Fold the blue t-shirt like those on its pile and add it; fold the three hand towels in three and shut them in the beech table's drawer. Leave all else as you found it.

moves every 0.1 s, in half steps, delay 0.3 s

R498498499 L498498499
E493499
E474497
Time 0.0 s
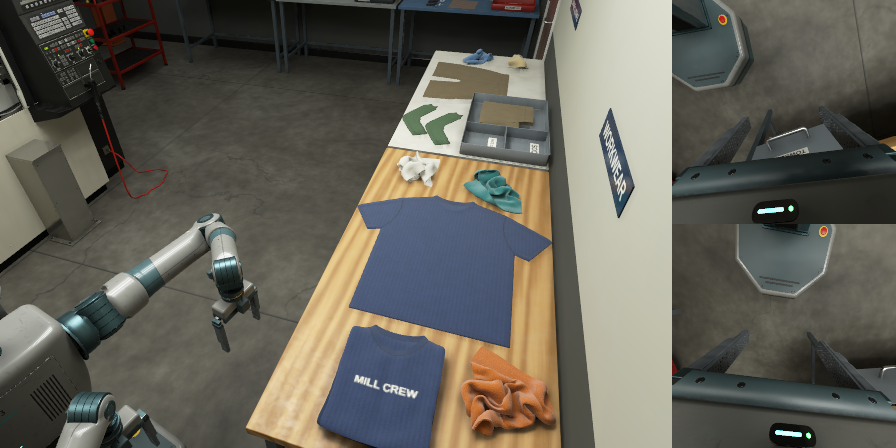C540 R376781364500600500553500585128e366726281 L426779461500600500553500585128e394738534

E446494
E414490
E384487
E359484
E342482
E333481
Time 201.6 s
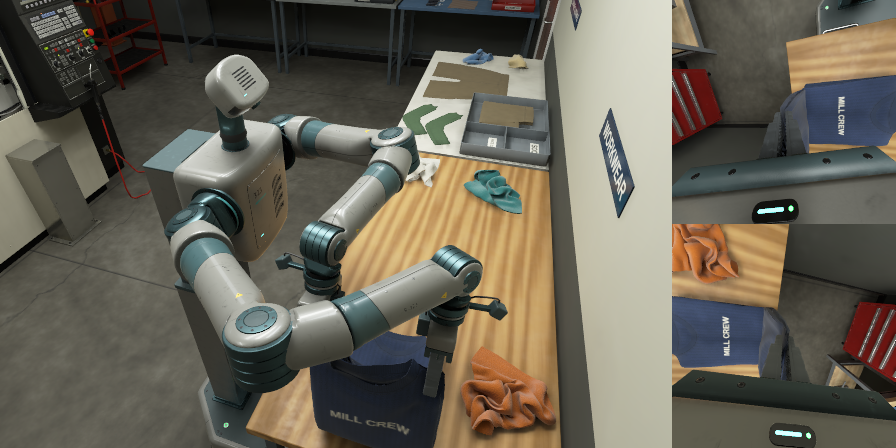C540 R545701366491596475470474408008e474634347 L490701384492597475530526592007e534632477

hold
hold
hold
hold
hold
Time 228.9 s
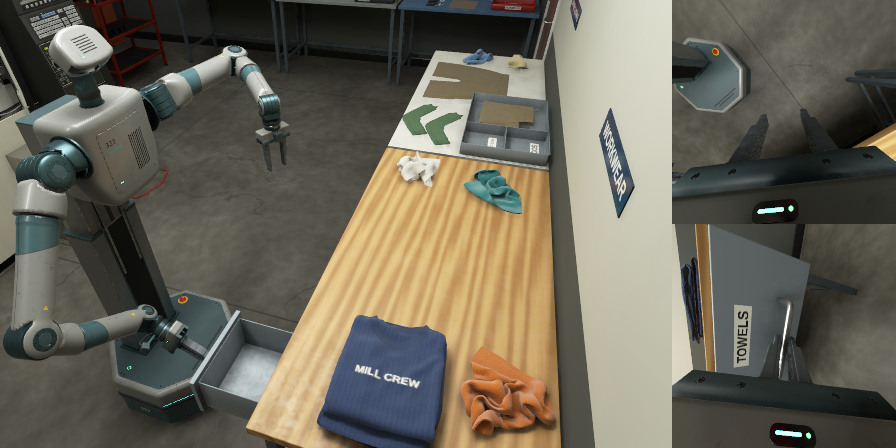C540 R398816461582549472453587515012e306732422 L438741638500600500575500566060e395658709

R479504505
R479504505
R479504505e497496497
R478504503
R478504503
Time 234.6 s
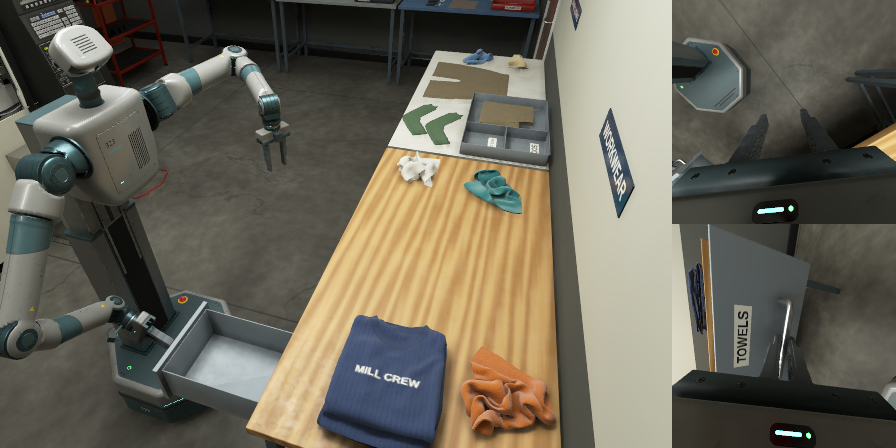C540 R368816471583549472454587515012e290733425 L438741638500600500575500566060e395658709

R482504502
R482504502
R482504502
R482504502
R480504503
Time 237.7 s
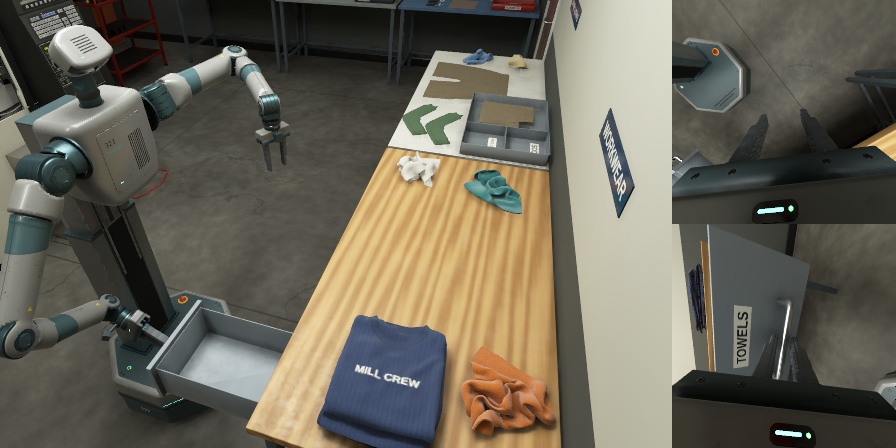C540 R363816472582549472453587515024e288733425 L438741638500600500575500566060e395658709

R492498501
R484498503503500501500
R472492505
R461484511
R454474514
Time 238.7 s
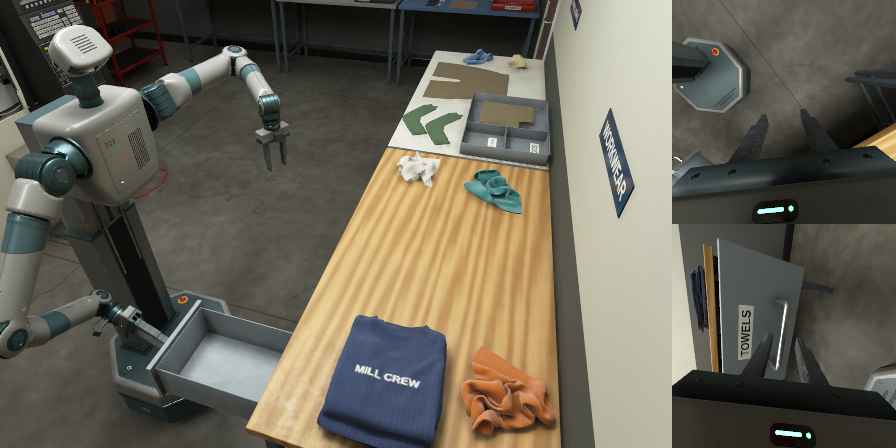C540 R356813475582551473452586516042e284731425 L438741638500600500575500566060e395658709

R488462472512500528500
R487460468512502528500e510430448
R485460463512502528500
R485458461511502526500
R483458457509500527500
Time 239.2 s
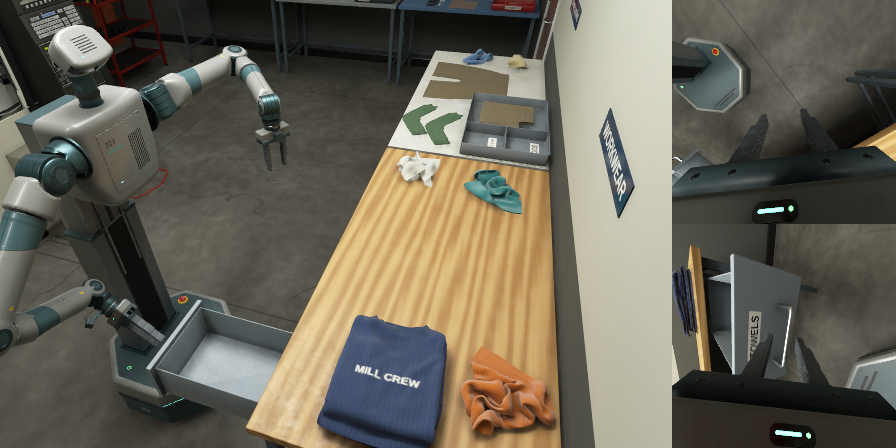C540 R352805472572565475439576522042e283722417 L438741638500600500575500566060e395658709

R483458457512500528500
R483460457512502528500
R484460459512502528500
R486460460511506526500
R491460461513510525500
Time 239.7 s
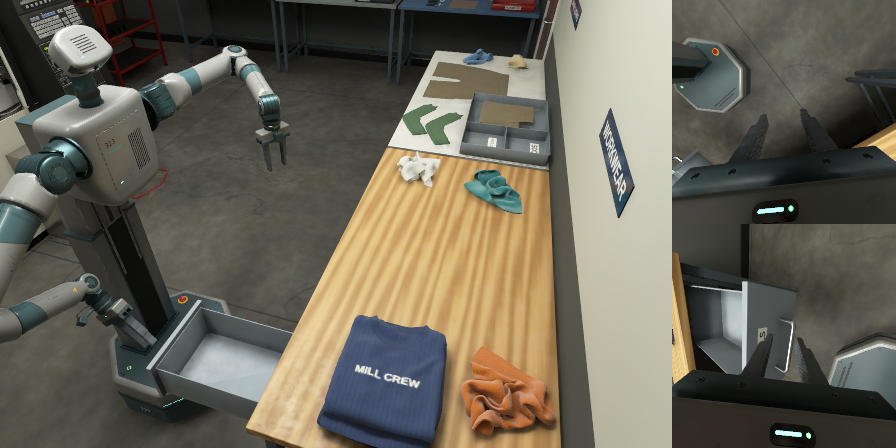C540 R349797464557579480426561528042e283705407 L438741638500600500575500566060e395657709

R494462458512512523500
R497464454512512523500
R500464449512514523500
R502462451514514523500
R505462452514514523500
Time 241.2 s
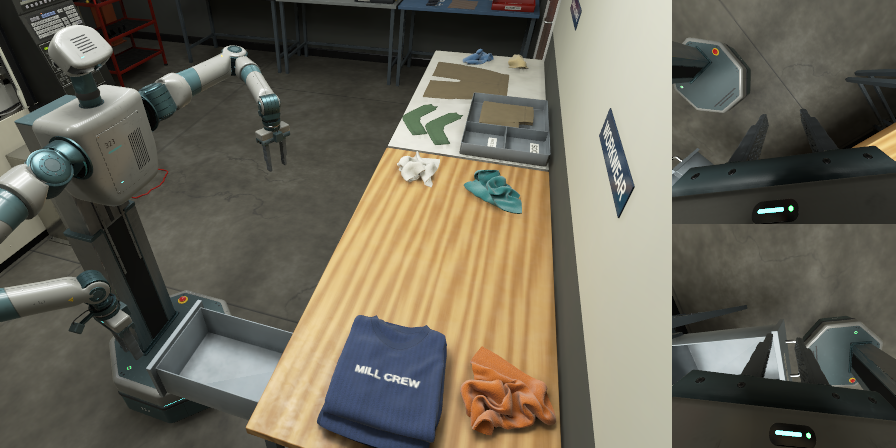C540 R353772440509600497419509558042e283671397 L438741637500600500575500566060e395657709

R547450484501514504500
R551450483501514504500
R555448481502514506500
R555448481502514506500
R555448481504514505500
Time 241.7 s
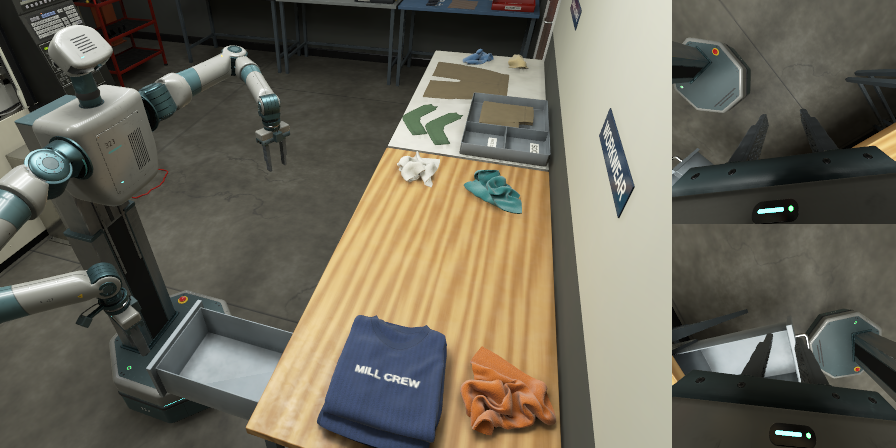C540 R362762436505600499425504566042e288672396 L438741637500600500575500566060e395657709

R549454483501512504500e545500495
R542460486501510504500e541500497
R530472490
R519480494501504502500
hold
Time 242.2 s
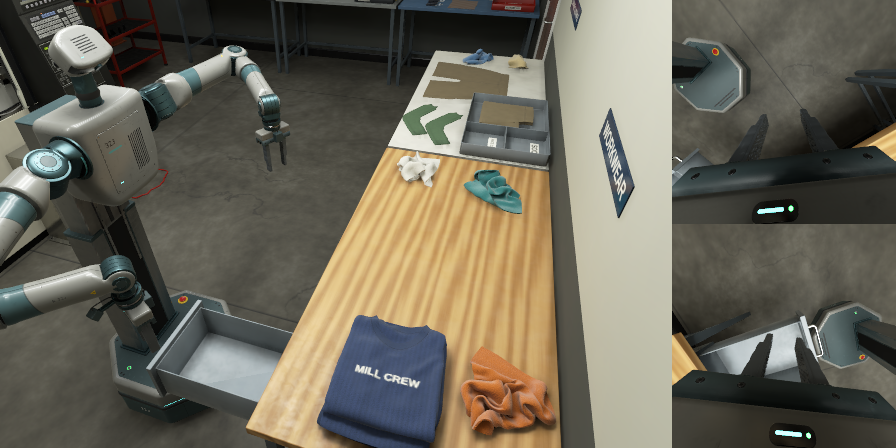C540 R374752433501600500432500573042e297674395 L438741637500600500575500566060e395657709

R504494499
hold
hold
hold
hold
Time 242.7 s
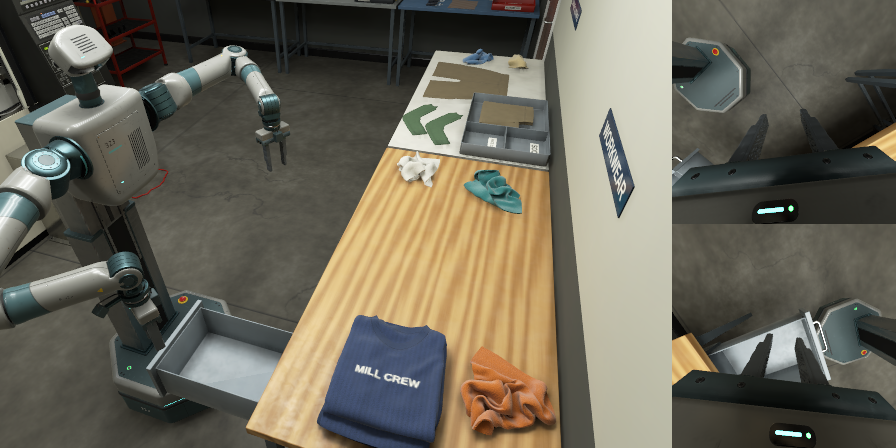C540 R379748431499600501434499575042e302674395 L438741638500600500575500566060e395657709

hold
R496500501
R497500503
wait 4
B505504500
B513512500
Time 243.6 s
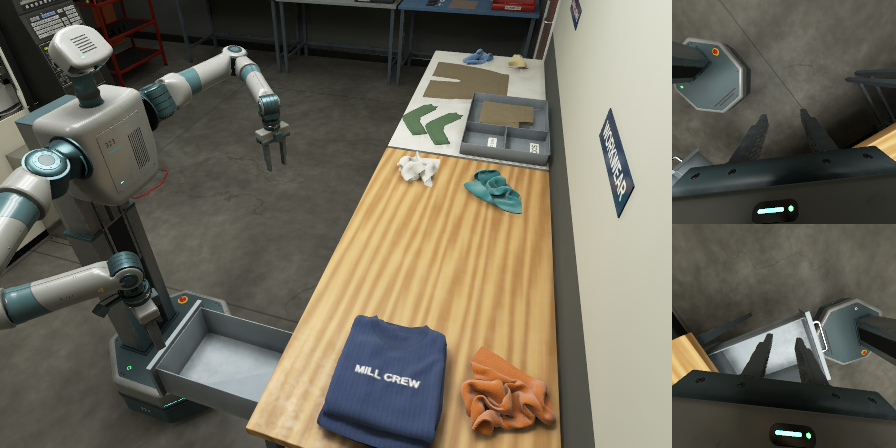C540 R379748431499600501434499575042e302674395 L438741638500600500575500566060e395657709

B524521500
B532529500
B540535500
B545540500
B549543500
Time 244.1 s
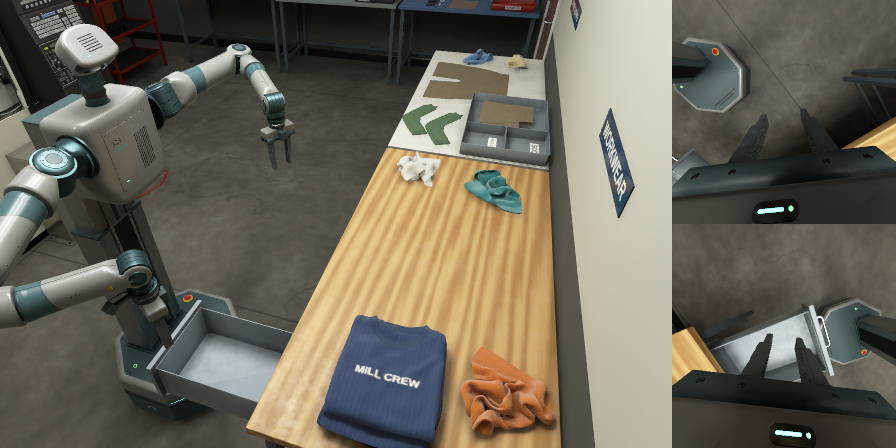C540 R386748434500600501434499575042e308674398 L445740640501600500575499566060e401657712

R496498499 B550544500
B549543500
B546541500
B541537500
B534530500
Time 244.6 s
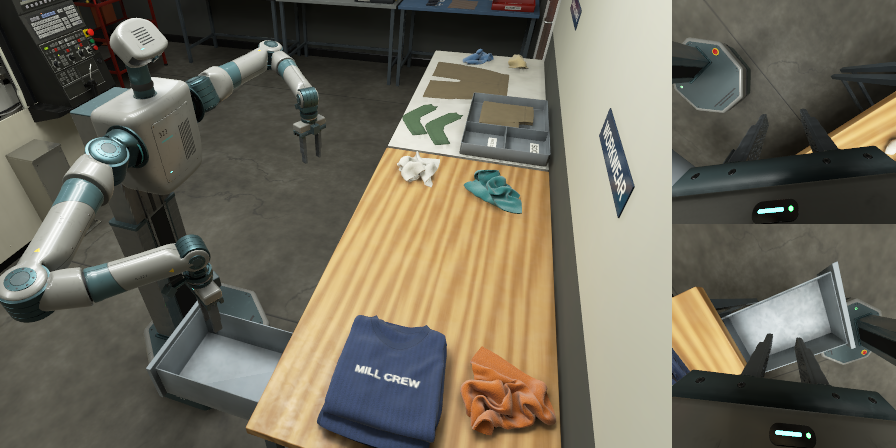C540 R417748447499600501434499575042e337674410 L476741653500600500575500566060e430657724

B526522500
B516514500
B507506500
B506501500
B512499500
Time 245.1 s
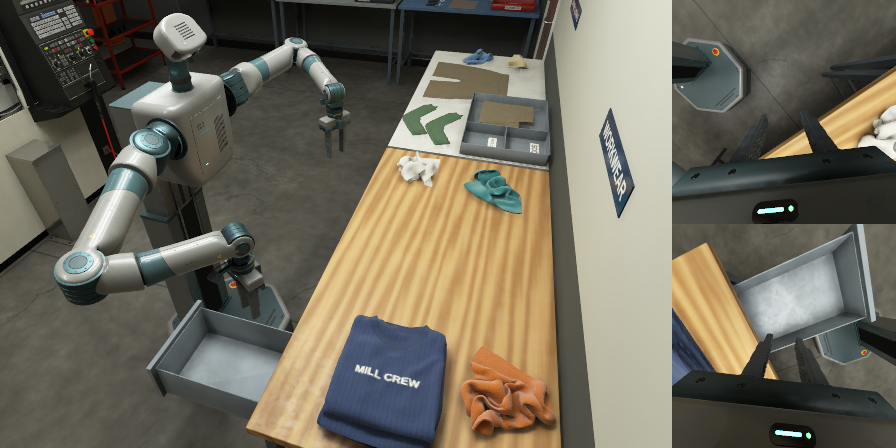C540 R439748457499600500434499575042e361674420 L499742663500600500575500566060e454658734

B521500500
B530500500
B539500501
B546500501
B551500500
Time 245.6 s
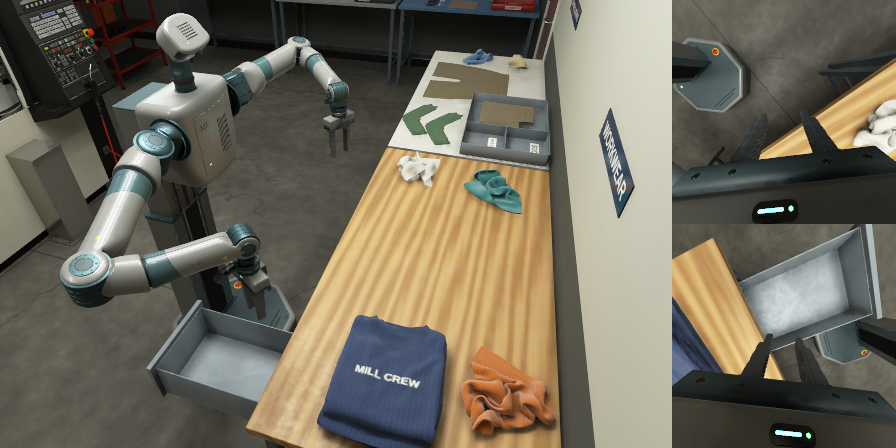C540 R444748455500600501434499575042e367674419 L504741661501600500575499566060e460657733

B556500500
B560500500
B562500500
B563500500
B564500501
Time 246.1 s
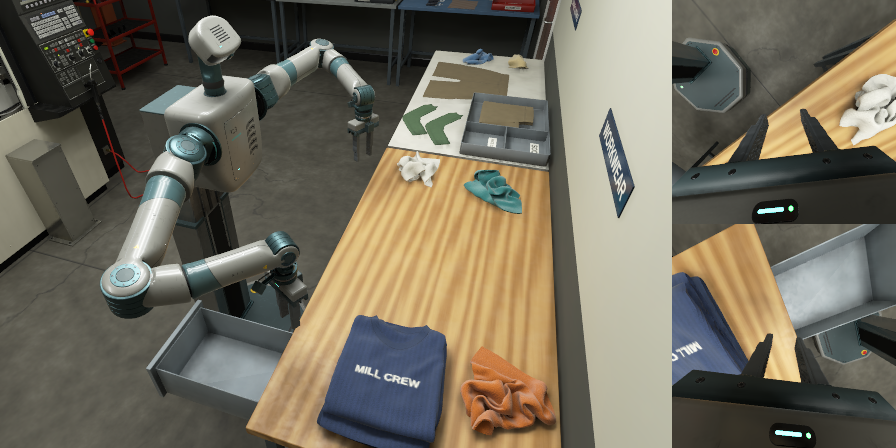C540 R470748447499600501434499575042e390674411 L529741653500600500575500566060e483657725

B563500501
B559500500
B555500500
B550500500
B545500500
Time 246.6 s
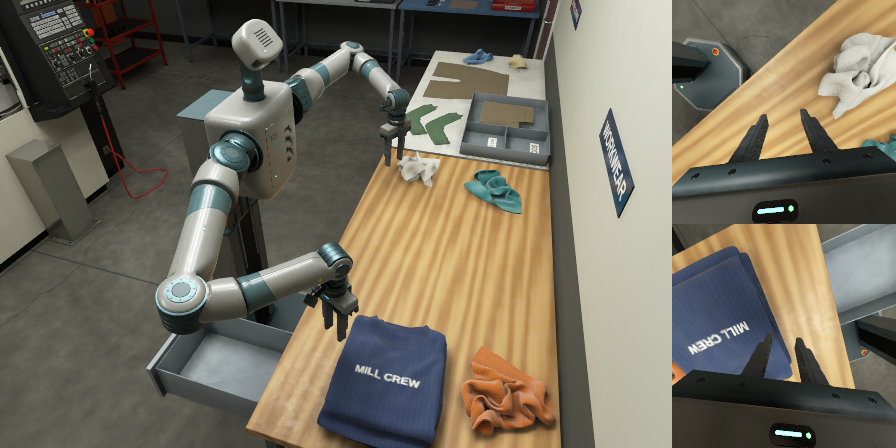C540 R501748436499600501434499575042e422674401 L560741643500600500575500566060e514657715

B538500500
B530500500
B521500500
B512500500
hold
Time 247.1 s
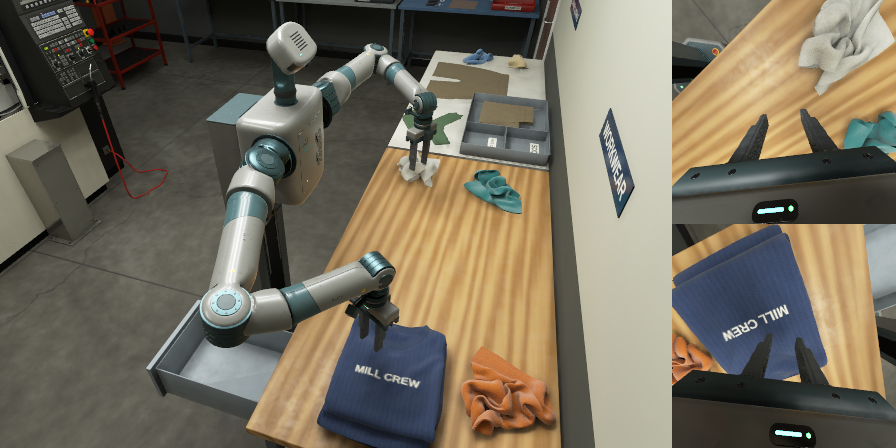C540 R524748428499600501434499575042e445674393 L582741635500600500575500566060e537657707

hold
hold
hold
hold
hold
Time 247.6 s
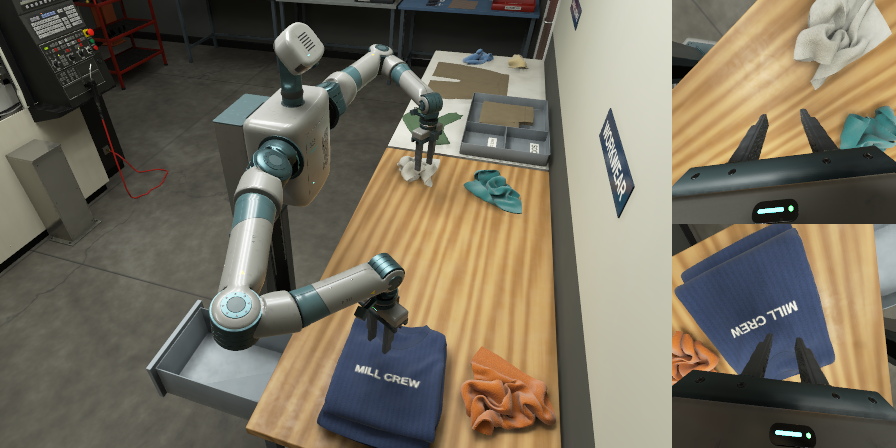C540 R527748427499600501434499575042e450674391 L586741634500600500575500566060e542658705

hold
hold
hold
hold
hold
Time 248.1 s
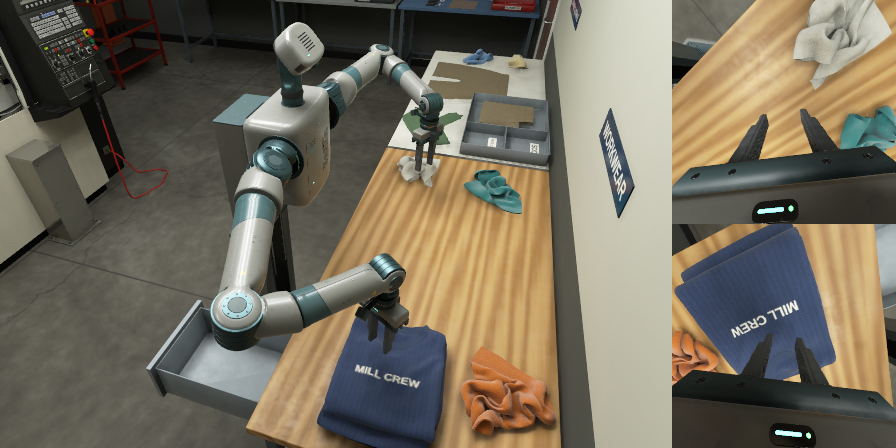C540 R527748427499600501434499575042e451674391 L586741634500600500575500566060e543657705

R505498503500502500500
R514498504500504500500
R532498508500508500500
R548500511500512500500
R568502515500516500500
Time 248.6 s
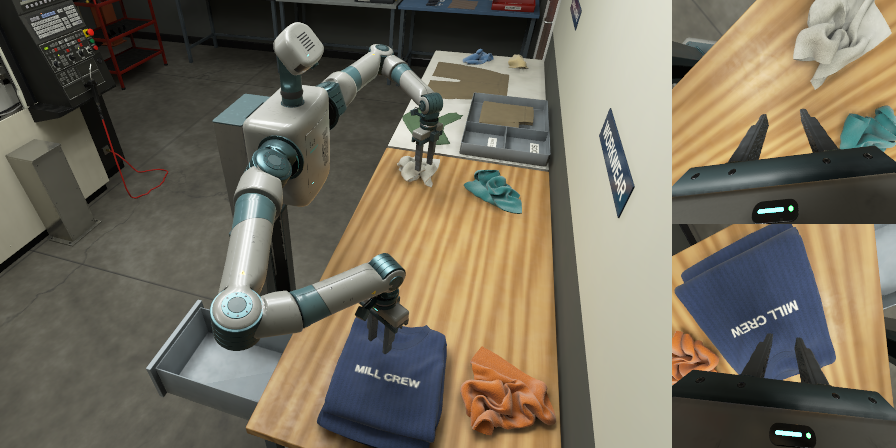C540 R528748427499600501434499575042e451674391 L586741634500600500575500566060e543657705

R584502518499518498500
R594504521499522498500
R598504522497522499500
R597508520498524501500
R597508520497524499500
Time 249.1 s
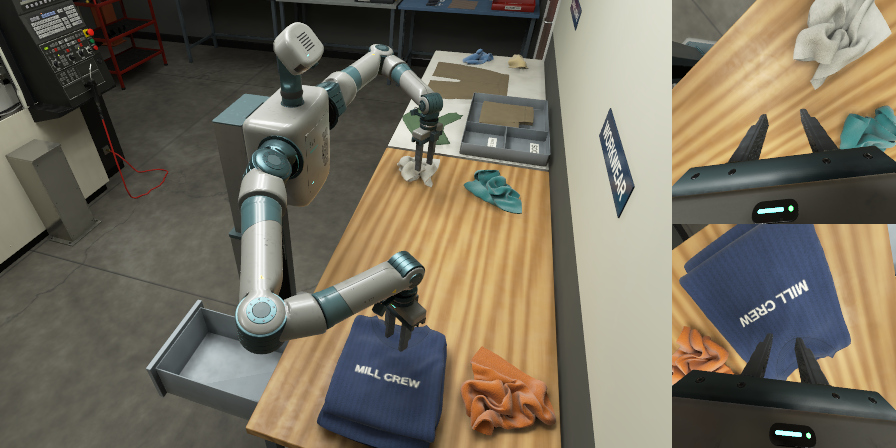C540 R541748430499600501442499582042e462679392 L586741634500600500575500566060e543657705

R597510518499524498500
R594512517499524498500
R594514515499524498500
R594514515499524498500e587514538
R594516515499522498500
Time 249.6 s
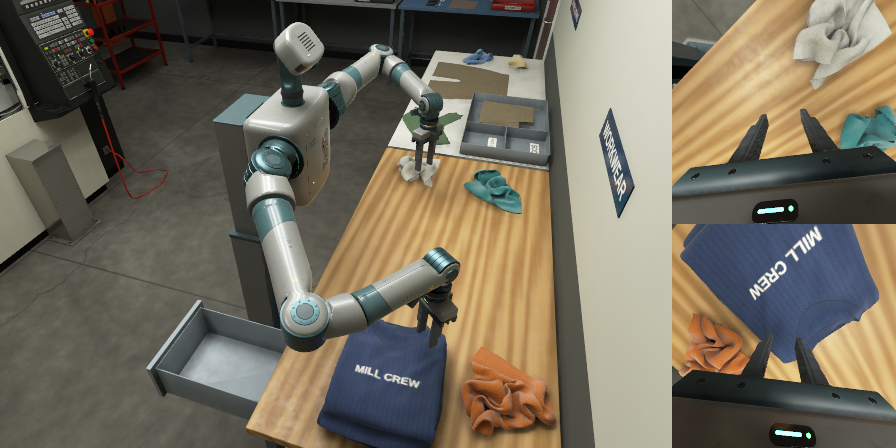C540 R562750434499600500457499590042e483686397 L586741634500600500575500566060e543657705

R595518512499522498500
R597524514497522499500
R601532512497522499500
R602542514499522498500
R596550510499522498500
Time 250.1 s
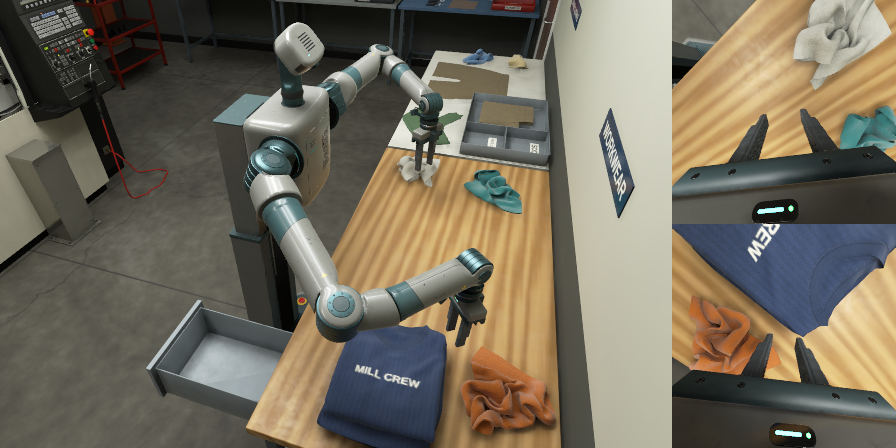C540 R582754437499600501473499596042e501689405 L586741634500600500575500566060e543658705

R580556507499520496500
R560560503499518496500
R535562499499514496500
R516558497
R505546496
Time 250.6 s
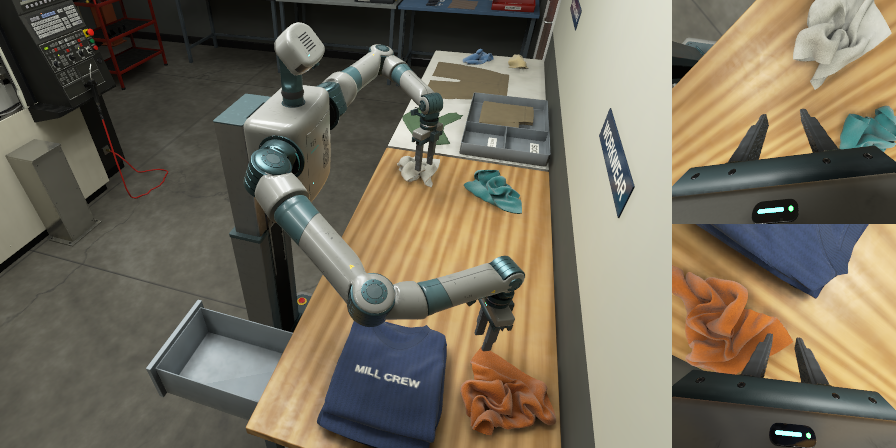C540 R603765440499600500490499599042e520694421 L586741634500600500575500566060e543658705

R499532498
R497518499
hold
hold
hold
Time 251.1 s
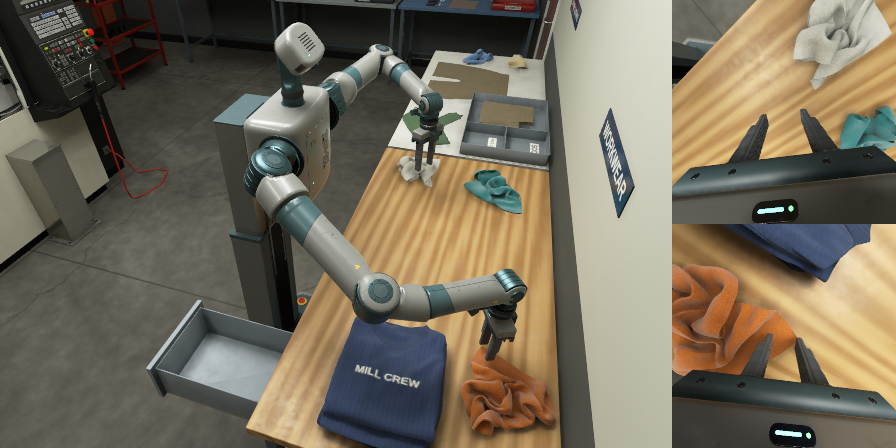C540 R606775440500600500493500600042e522698424 L586741634500600500575500566060e542658705

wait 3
R499496498
hold
hold
R497498499
hold
hold
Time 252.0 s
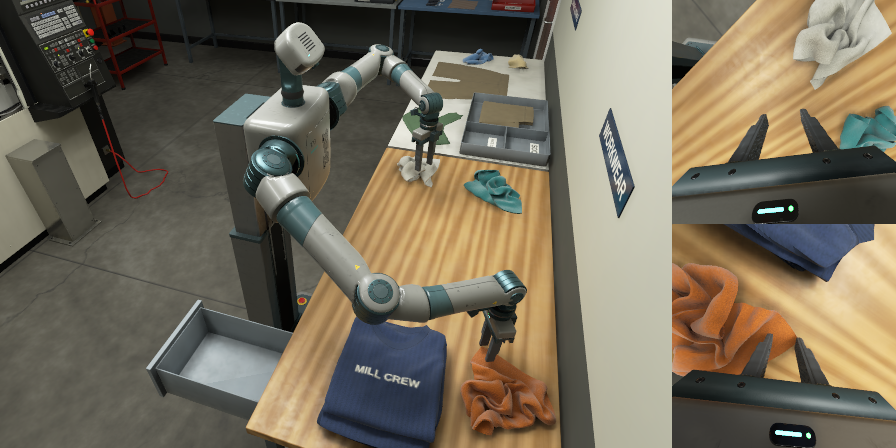C540 R606775439500600500493500600042e522699424 L586741634500600500575500566060e543658705

R497500499
R497502499
R497504499
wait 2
R496500499
R496502499
R497504499
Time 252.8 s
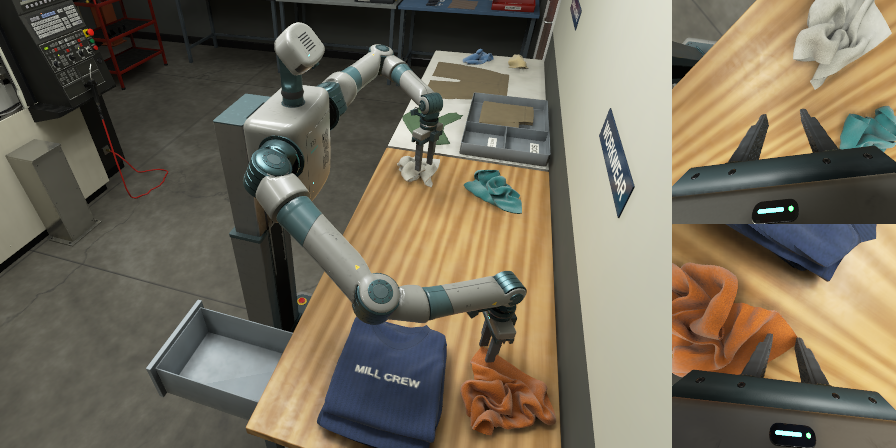C540 R606776439500600500493500600042e522699424 L586741634500600500575500566060e543658705

hold
R497502499
hold
R496502499
R497504499
hold
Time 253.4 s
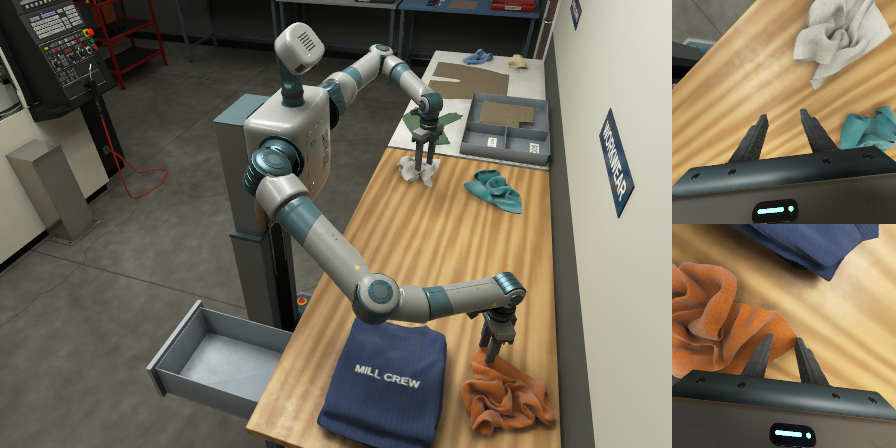C540 R606777439500600500493500600042e522699424 L586741634500600500575500566060e542658705

R498504501
R498506501
R497506499498500501493
R496502495
R497500492500500500492
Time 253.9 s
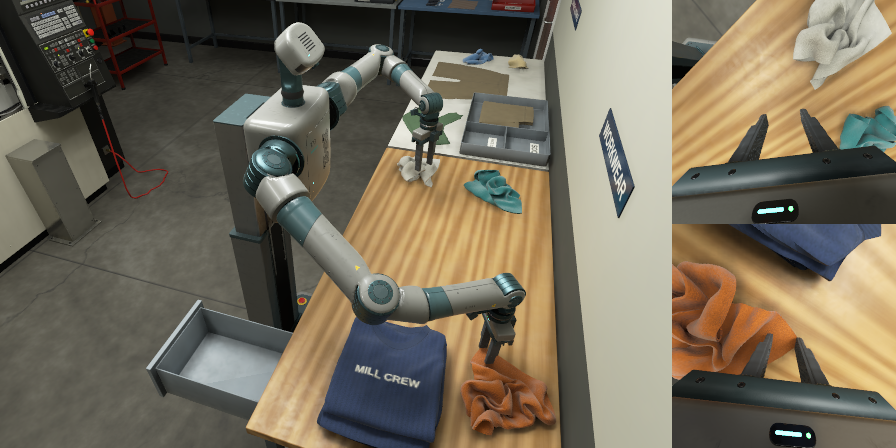C540 R606777439500600500493500600042e522700425 L586741634500600500575500566060e542658705

R497498491
R499500490500500500495
R497502492
R499502492500500500494
R497502492
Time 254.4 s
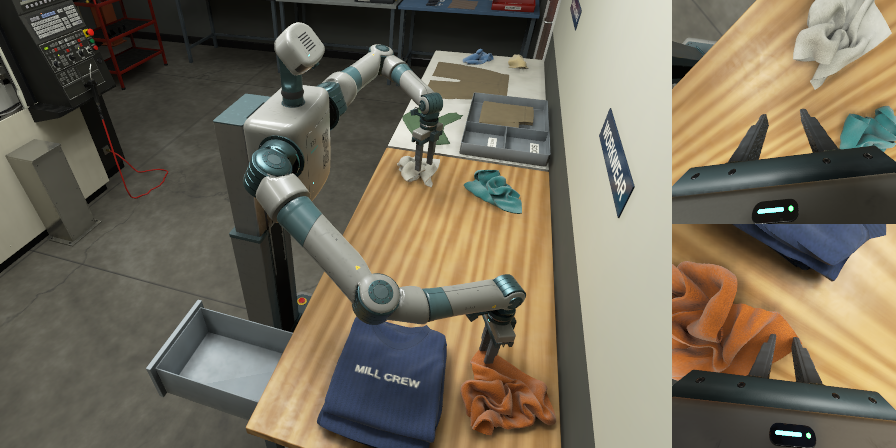C540 R606778438500600500493500600025e522700425 L586741634500600500575500566060e543658705

R499502492500500500495
R497502491
R499502492500500500494
R499502490
R499504492500500500495
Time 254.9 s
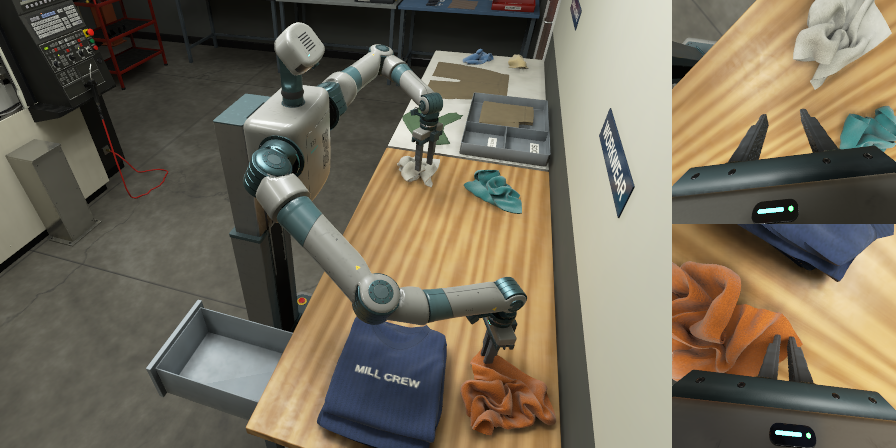C540 R606779437500600500493500600014e522700425 L586741634500600500575500566060e542658705

R497504492
hold
R496504495
hold
hold
hold
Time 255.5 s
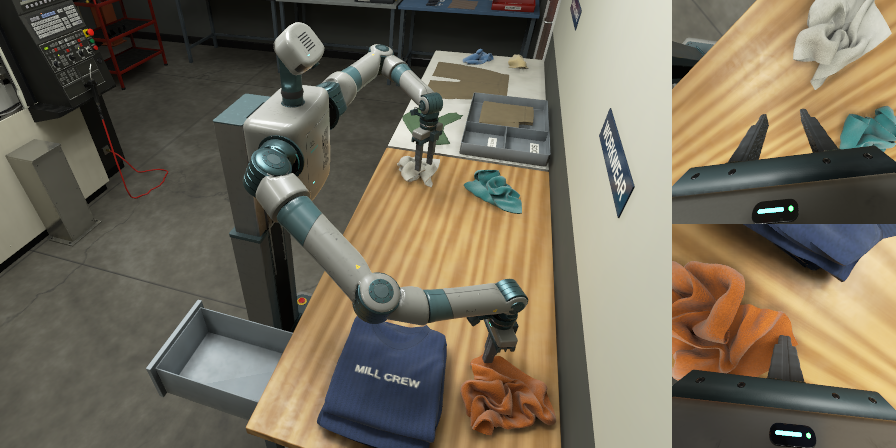C540 R606779435500600500493500600000e522700425 L586741634500600500575500566060e543658705

hold
R497490497
R497482497500500500508
R499480492
R501482491500496500517
R503486484500492500500
R506488481500486500516
R507492478502484499500
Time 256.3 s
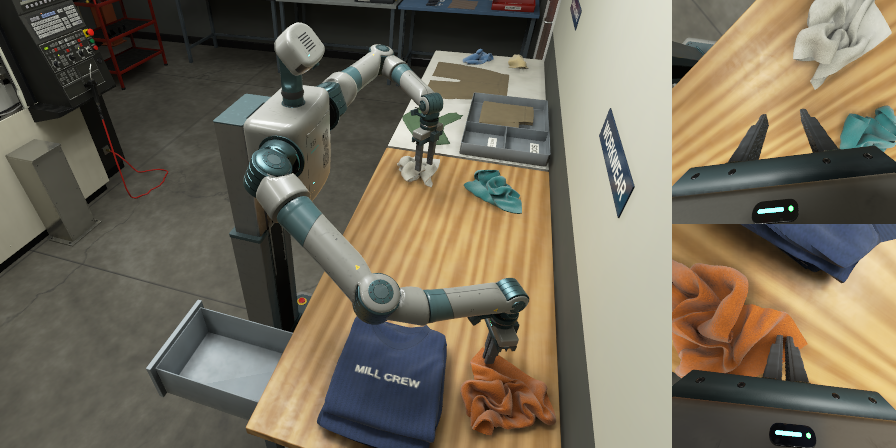C540 R606777434500600500493500600019e522699425 L586741634500600500575500566060e543658705

R506494481501482497518
R504498486501484497500
R501500491499486498515
R499506496500490500500
R497510499
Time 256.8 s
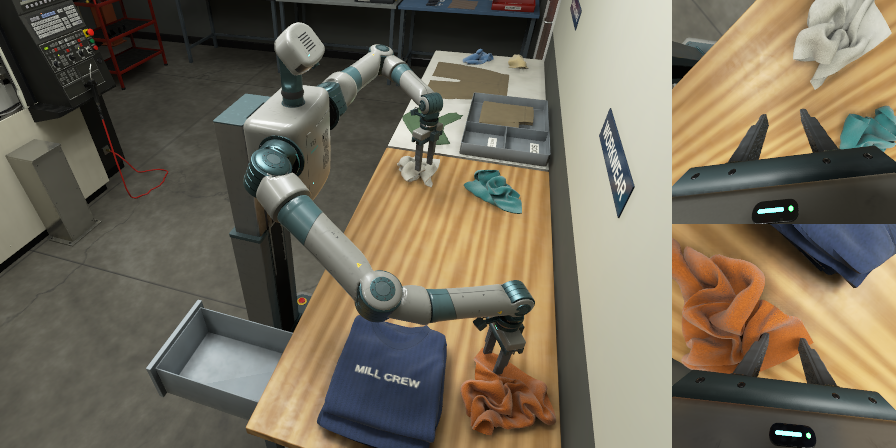C540 R608775431500600500483500599056e523697425 L586741634500600500575500566060e542658705

R497510499
R497506499
hold
hold
hold
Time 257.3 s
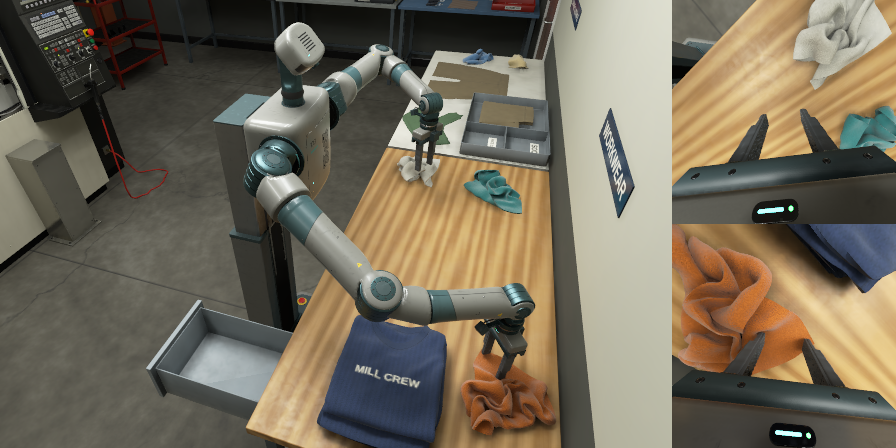C540 R608777430500600500477500597071e524698425 L586741634500600500575500566060e542658705

hold
R498500501
R498502501
R499506503
R498506501
R498506501
R497506499
R496506501
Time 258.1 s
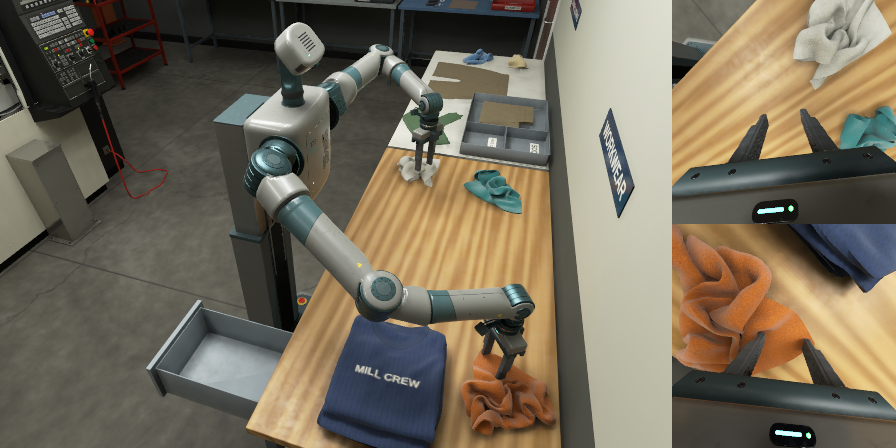C540 R608778430500600500477500597071e524698426 L586741634500600500575500566060e542658705

R496506501
R498506501
R497506499
hold
hold
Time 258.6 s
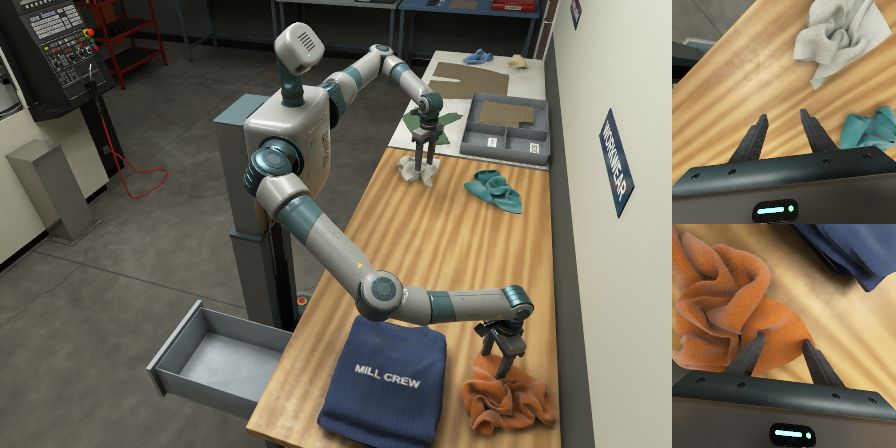C540 R608779430500600500477500597071e524699426 L586741634500600500575500566060e542658705

R497506499500500500490
R497504499500500500490
R497506497500500500497
hold
R498504494500500500494
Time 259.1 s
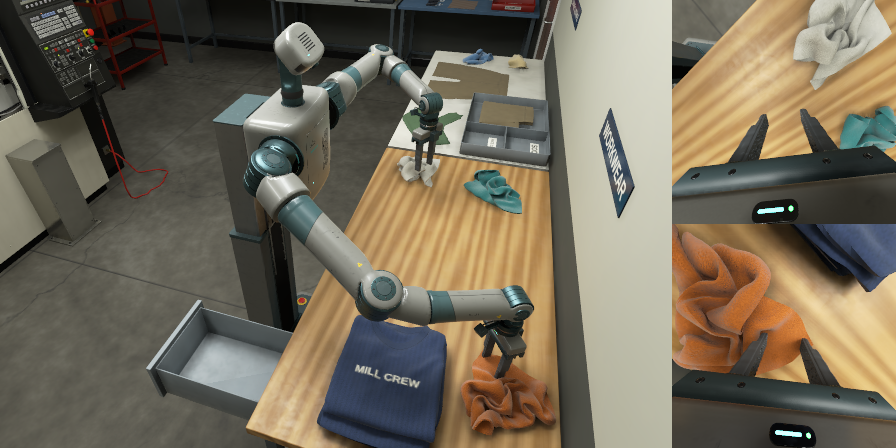C540 R609779430500600500477500597061e524699426 L586741634500600500575500566060e543658705

hold
R498506494500500500494
R498506494
R498506494500500500495
hold
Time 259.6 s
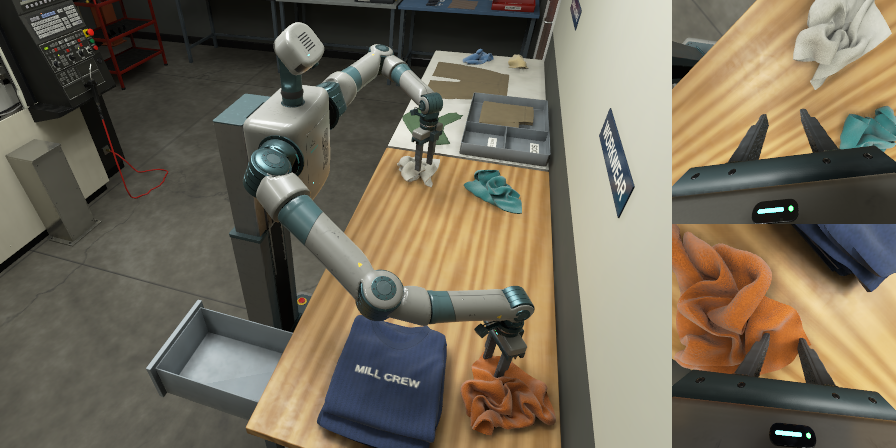C540 R609779430500600500477500597048e524699426 L586741634500600500575500566060e543658705

R498504494500500500495
R497506492
R498506494500500500494
R498506494
R498506494500500500495
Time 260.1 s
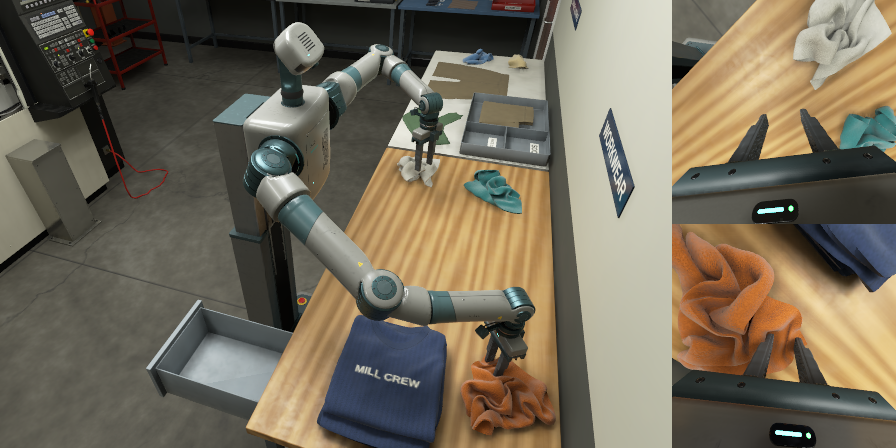C540 R609779429500600500477500597038e524699427 L586741634500600500575500566060e543658705

hold
R498504494500500500494
R497506492
R498506494500500500495
R497506492
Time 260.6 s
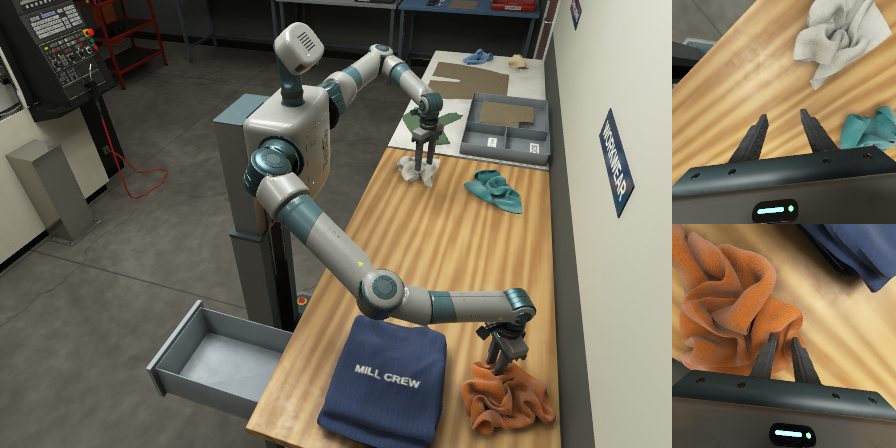C540 R609779428500600500477500597023e525699427 L586741634500600500575500566060e543658705

R496506495499500498493
R497506492
R496506495500500500495
R497506492
R497506492498500501495
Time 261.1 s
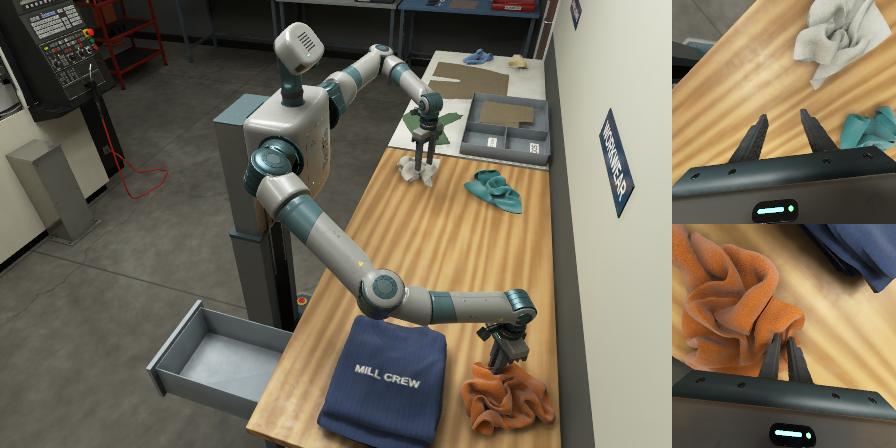C540 R609779428500600500477500597013e525698426 L586741634500600500575500566060e543658705

R497506492498500501495
R496506495500500500495
R496506495500500500495
hold
hold
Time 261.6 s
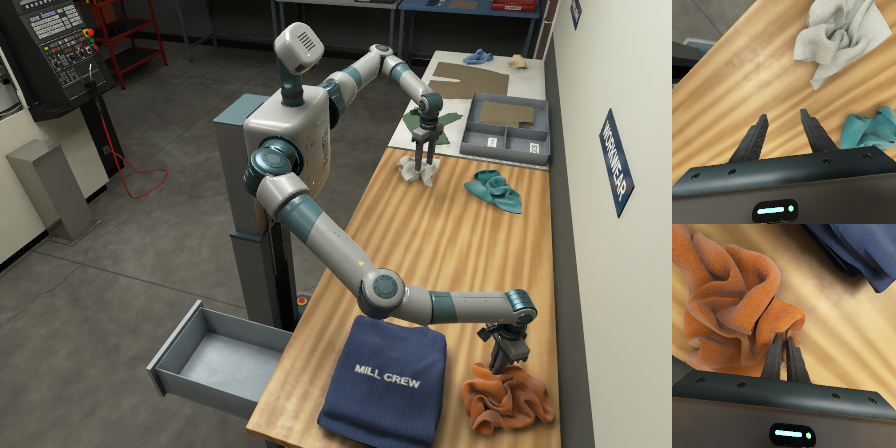C540 R610779427500600500477500597009e525698427 L586741634500600500575500566060e543658705

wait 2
R497498499
R497494497
R497480499
R498462501
R500440506499498498500
R501426510500496500500
R504420511500496500500
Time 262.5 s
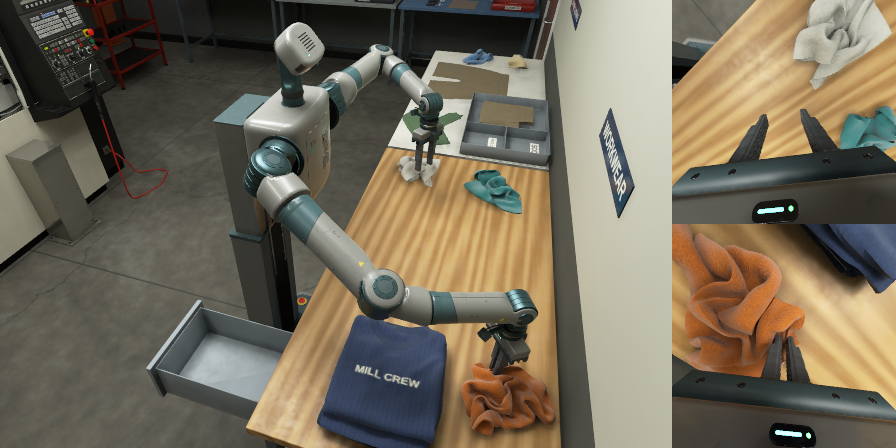C540 R610779427500600500477500597009e525698427 L586741634500600500575500566060e543658705

R504418513500496500500
R504420518502494499500
R505420520504492499500
R505422526506492498500
R506422530508490497500
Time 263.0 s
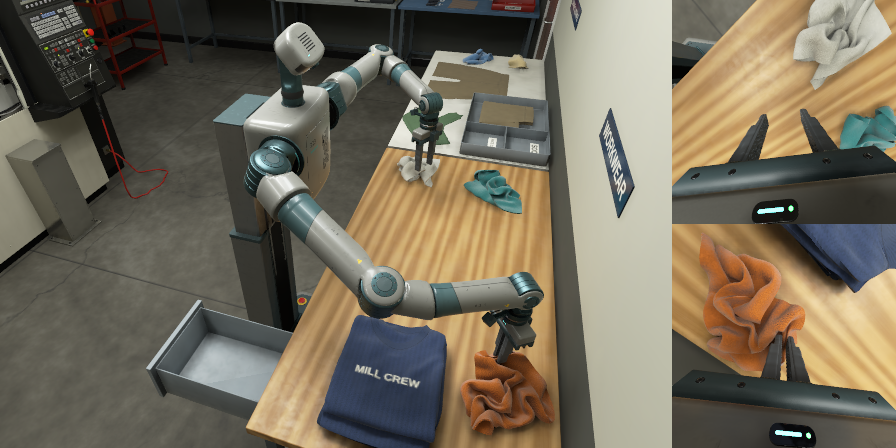C540 R610765429500600499475501597009e525692424 L586741634500600500575500566060e542658705

R506422536509490497500e513468500
R507424540509488497500e511466501
R508424544509488495500e516468503
R507426546509488497500e517468507
R508426550509490497500
